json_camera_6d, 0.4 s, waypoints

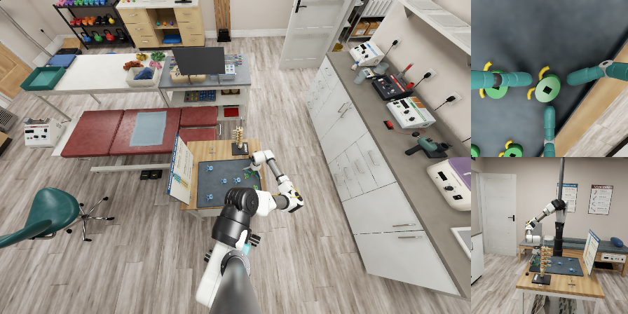R 154 143 1335, 0 48 88, 100 -2 2, 47, tips 0 -30 167, 26 15 167, -26 15 167. Base. Head -69 61. Camera 2030, 0 -47 -88
{"arm": {"position": [0.154, 0.143, 1.335], "rotation": [-0.029, -0.877, 0.479, 1.000, -0.024, 0.017], "gripper": 0.047, "thumb": [0.000, -0.030, 0.167], "index": [0.026, 0.015, 0.167], "middle": [-0.026, 0.015, 0.167]}, "base": [0.000, 0.000, 0.000], "head": [-1.208, 1.072]}

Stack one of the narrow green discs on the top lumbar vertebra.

{"arm": {"position": [0.154, 0.145, 1.339], "rotation": [-0.028, -0.878, 0.477, 1.000, -0.024, 0.016], "gripper": 0.040, "thumb": [0.000, -0.026, 0.167], "index": [0.022, 0.012, 0.167], "middle": [-0.022, 0.013, 0.167]}, "base": [0.000, 0.000, 0.000], "head": [-1.209, 1.072]}
